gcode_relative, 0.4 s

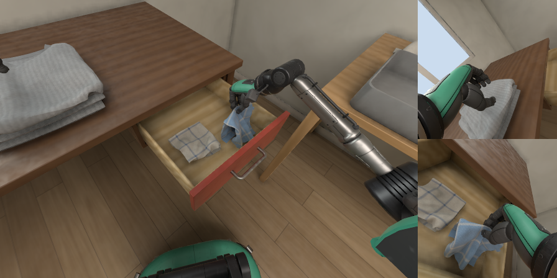R 578 -220 751, 0 0 -100, 86 51 0, 0, tips 15 38 124, 21 52 126, 4 51 125, -13 47 122, -27 49 110. L 490 283 985, 50 -18 -85, -80 29 -53, 35, tips 15 -22 125, 21 -72 125, 4 -72 125, -12 -73 121, -28 -74 109. Base. Head -12 42. Camera 182 -17 1185, 55 -15 -82, -20 -98 5

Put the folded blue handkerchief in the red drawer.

T1 G91 G1 X21.1 Y12.8 Z-14.3 A0.0 B0.2 C0.0 S0.0
T2 G91 G1 X0.0 Y0.0 Z0.0 A0.0 B0.0 C0.0 S35.6
